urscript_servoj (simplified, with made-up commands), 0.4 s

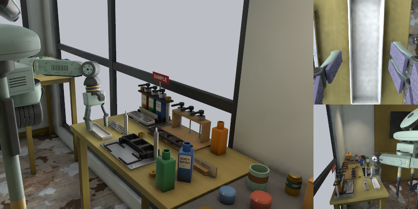R joints -75 103 78 133 64 82 47, 549 -12 30, -6 -20 -98, -96 27 0, 68. Torso joints 563. Camera -271 -987 545, 75 59 -32, 62 -78 2
servoj([-1.3074, 1.7898, 1.3612, 2.3172, 1.1139, 1.4314, 0.8164])
rq_move(111)
set_torso([0.563])

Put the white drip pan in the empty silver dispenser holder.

servoj([-1.3072, 1.7753, 1.3962, 2.3310, 1.1504, 1.4111, 0.8126])
